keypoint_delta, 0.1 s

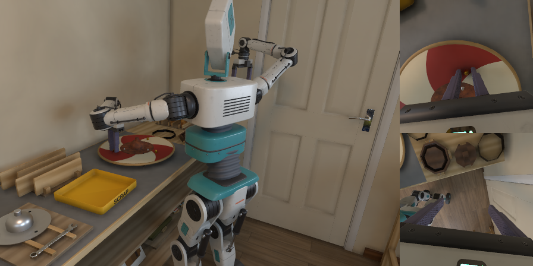R 271 325 1762, 0 100 0, 74 0 67, 128. L -431 641 1418, 0 100 0, -80 0 59, 30. Base. Camera 684, 2 35 94, 100 -5 0

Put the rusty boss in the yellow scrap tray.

R500500500 L500489501501500501500500499 B500500500
